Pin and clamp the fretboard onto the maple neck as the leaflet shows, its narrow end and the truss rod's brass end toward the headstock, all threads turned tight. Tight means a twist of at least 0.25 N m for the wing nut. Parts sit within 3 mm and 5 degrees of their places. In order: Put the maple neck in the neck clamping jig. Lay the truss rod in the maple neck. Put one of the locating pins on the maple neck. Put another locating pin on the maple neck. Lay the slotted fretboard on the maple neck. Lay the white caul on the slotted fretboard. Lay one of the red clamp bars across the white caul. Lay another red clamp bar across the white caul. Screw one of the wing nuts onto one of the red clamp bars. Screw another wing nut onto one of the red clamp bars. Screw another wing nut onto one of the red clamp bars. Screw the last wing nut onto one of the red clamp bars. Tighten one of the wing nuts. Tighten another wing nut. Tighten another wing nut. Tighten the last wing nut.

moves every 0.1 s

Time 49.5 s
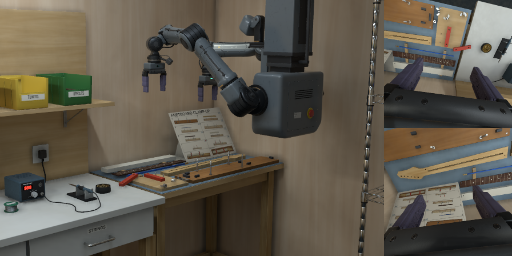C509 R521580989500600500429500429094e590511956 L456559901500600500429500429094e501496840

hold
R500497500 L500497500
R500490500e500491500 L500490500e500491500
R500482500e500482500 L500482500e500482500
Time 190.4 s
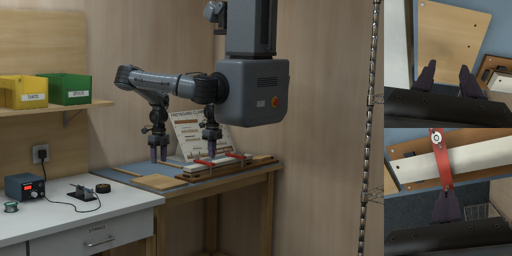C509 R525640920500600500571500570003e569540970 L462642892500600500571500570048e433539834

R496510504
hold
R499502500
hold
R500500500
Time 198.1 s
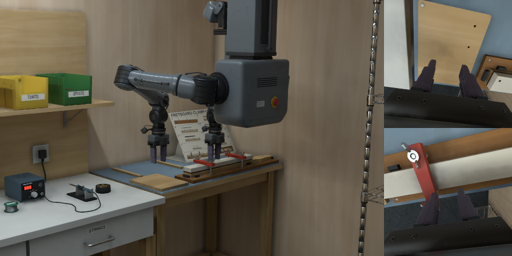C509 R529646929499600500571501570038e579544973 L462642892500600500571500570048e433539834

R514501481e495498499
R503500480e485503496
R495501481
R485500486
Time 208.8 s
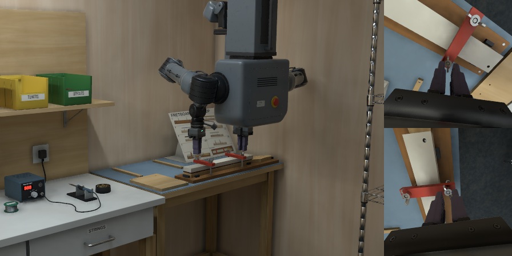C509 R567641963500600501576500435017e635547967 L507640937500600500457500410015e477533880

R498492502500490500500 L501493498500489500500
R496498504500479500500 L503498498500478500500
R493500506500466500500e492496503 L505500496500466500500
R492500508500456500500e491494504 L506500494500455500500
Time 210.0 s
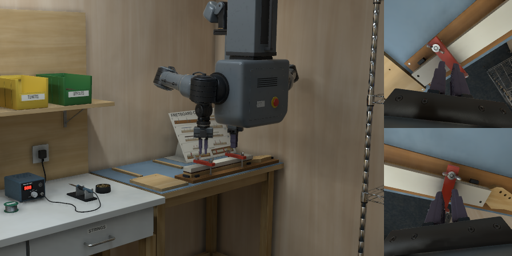C509 R557639973500600500535500594017e624543971 L515639929500600500600500494015e471542878

R491500510500446500500e489493503 L507500493500445500500e499499500
R490500511500447501500e489494503 L507500493500445500500e499499499
R491501509500450500500 L506500492500446500500e501499500
R491500508500453500500 L507500492500446500500e500498500
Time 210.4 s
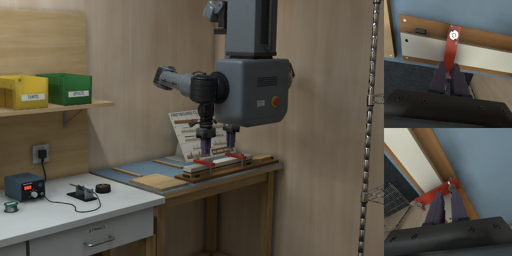C509 R552640978500600500449500586017e619540972 L518639926500600500564500577015e471542877

R494500507500464500500 L507501493500445500500e499501500
R496500505500476500500 L507501493499445500500e502499501
R498500502500488500500 L506500493499445500500e502499501
L506500493500446500500e500499500
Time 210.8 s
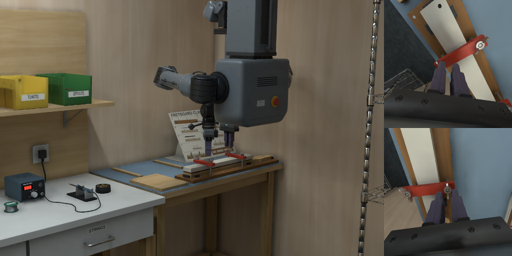C509 R550640980500600500425500566017e616538973 L521639923500600500485500599015e471542878

R500500500500500500500 L507500493500448500500e500502500
L506500493500452500500e500499500
L505500495500463500500e499499500
L503500497500475500500e499502500
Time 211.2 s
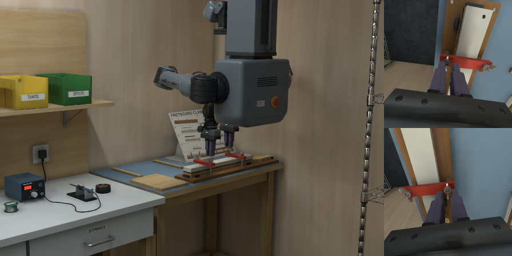C509 R550640980500600500425500566017e616538973 L524639920500600500429500570015e471542878

L502500499500487500500
L500500500
hold
hold
R500506500500507500500e501507500 L501507500500504499500
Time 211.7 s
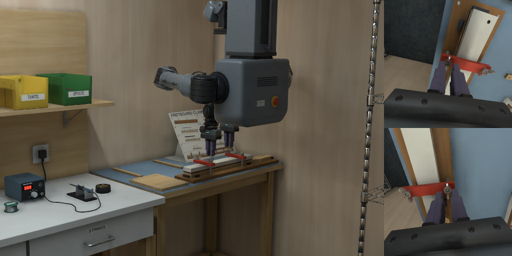C509 R550640980500600500425500566017e616538973 L524639920500600500424500565015e471543878

R500512499500512500500 L501513501500506499500
R500513498500509500500 L501513500499504500500
R499511501 L500510501
R500508500500501500500 L500507500
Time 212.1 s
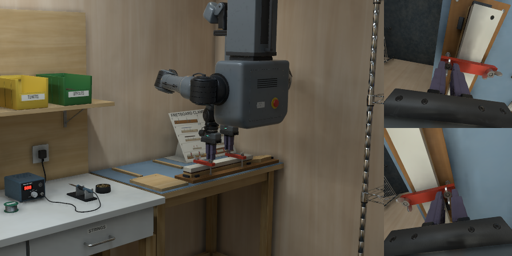C509 R550645980500600500434500575017e615542973 L524645920500600499428501569015e472546878

hold
R500500500
R501500500500500500483 L500500500501500500485
hold
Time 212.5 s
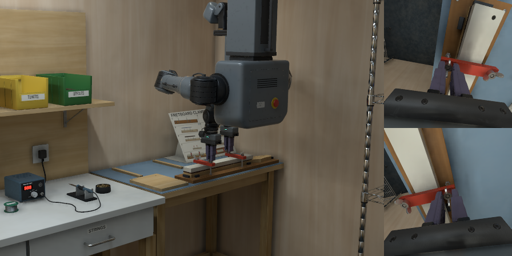C509 R550646979500600500434500575017e615542973 L524645920500600500428500569015e472547878

R500500500
hold
hold
hold
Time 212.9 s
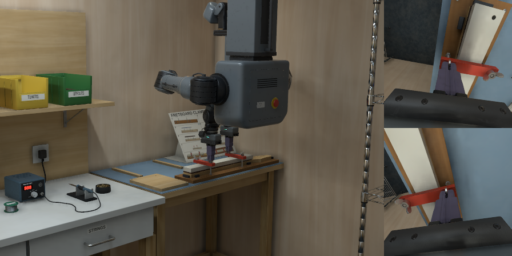C509 R550646979500600500434500575003e615542973 L524645920500600500428500569003e472547878

hold
hold
R500500500500513500500 L500500500500514500500
R500500500500527500500 L500500500500527500500
R500500500500532500500 L500500500500532500500
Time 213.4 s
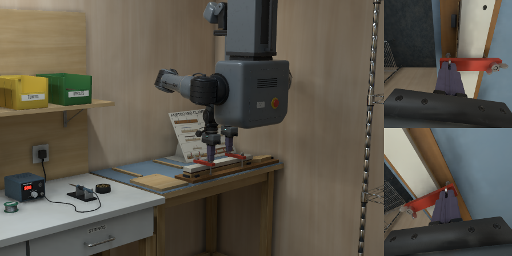C509 R550646979500600500455500589003e615543973 L524645920501600500448500586003e472545878

R500500500500532500500 L500500500500532500500
R499500500500532500500 L500500500500532500500e507486502
R499500500500531500500e499501500 L500500500500530500500
R500500501500523500500 L500500500500523500500
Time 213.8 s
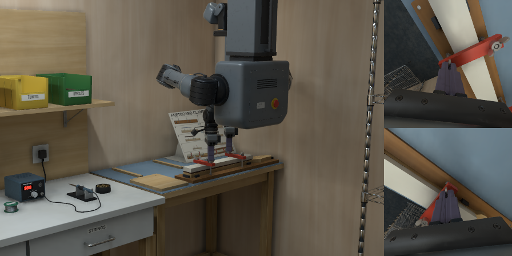C509 R550646979500600500500500600003e616544973 L524645920501600500491500600003e474540879

R500500501500515500500 L500500500500515500500
R500500501500512500500 L500500500500512500500
R499500501501511500500 L500500500500511500500
R499500501501511500500 L500500500501511500500
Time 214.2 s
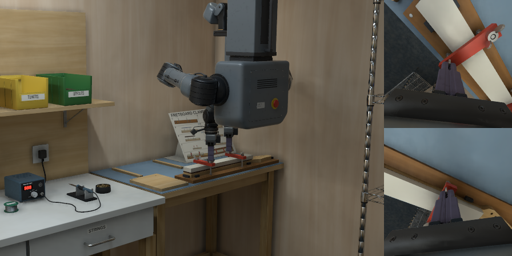C509 R550646979500600500517500598003e616545973 L524645920501600500509500600003e475538879

R499500501500511500500 L500500500501511500500
R500500501500511500500 L500500500500511500500
R500500501500511500500 L500500500500511500500
R500500501500511500500 L500500500500511500500
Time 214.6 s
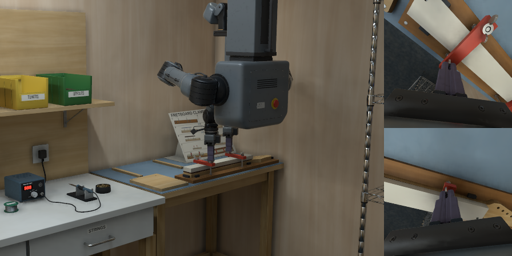C509 R550646979500600500531500595003e616545973 L524645920501600500524500597003e476537879

R499500501500511500500 L500500500500511500500
R500500501500511500500 L500500500500511500500
R500500501501513500500 L500500500500512500500
R500500501501521500500e499498500 L500500500500520500500
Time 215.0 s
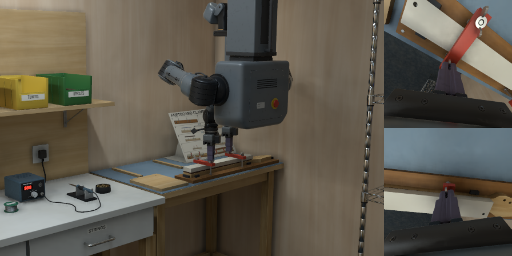C509 R550646979500600500551500586003e617546973 L524645920501600500543500590003e476536879

R500500501500527500500 L500500500500527500500e504495501
R500500501500522500500 L500500500500522500500e499502500
R500500501500515500500 L500500500500515500500
R500500501500512500500 L500500500500512500500
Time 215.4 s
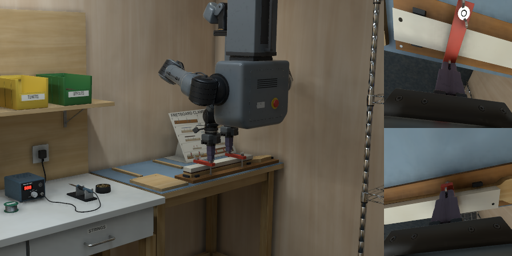C509 R550646979500600500573500568003e616546973 L524645920501600500568500573003e477535879

R500500501500512500500 L500500500500511500500
R500500501500512500500 L500500500500511500500
R500500501500513500500 L500500500500513500500
R500500501500520500500 L500500500500520500500e498505500
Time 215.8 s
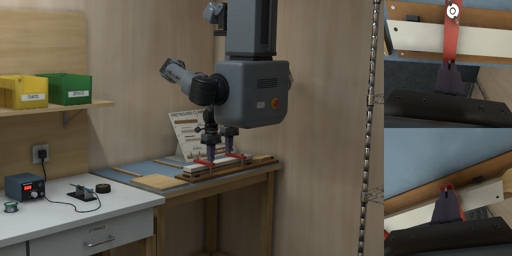C509 R550646979500600500583500556003e617546973 L524645920501600500578500562003e478534880

R500500501500527500500 L500500500500527500500
R500500501500523500500 L500500500500523500500
R500500501500515500500 L500500500500515500500e500499500
R500500501500512500500 L500500500500512500500
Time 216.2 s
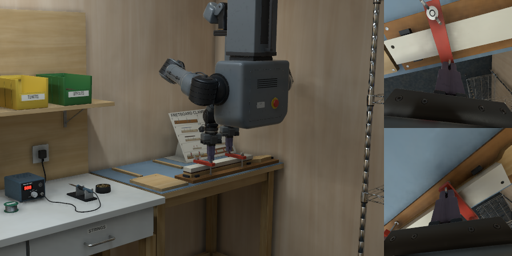C509 R550646979500600500596501528003e617547973 L524645920500600500594500535003e478534880

R500500501500512500500 L500500500500512500500e496504499
R500500501500512500500 L500500500500511500500
R500500501500512499500 L500500500500511500500
R500500500500500500500 L500500500500500500500
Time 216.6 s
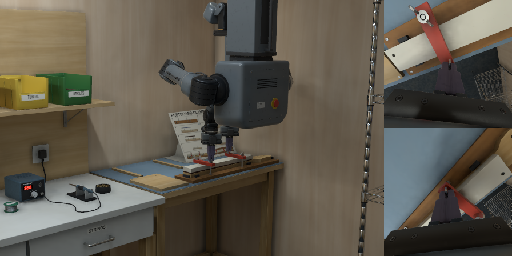C509 R550646979500600500599500513003e617548973 L524645920500600500598500520003e477535880

hold
hold
hold
hold
R500500500500502500500 L500500500500501500500
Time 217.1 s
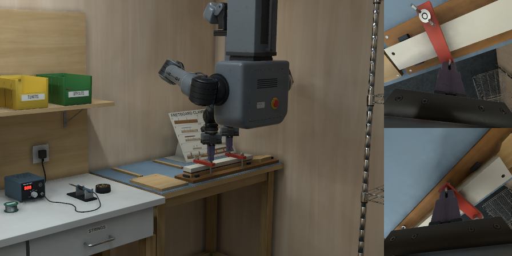C509 R550646979500600499599501516003e617548973 L524645920500600500597500523003e477535880

R500500500500511500500 L500500500500510500500
R500500500500519500500 L500500500500518500500
R500500500500515500500 L500500500500515500500
hold
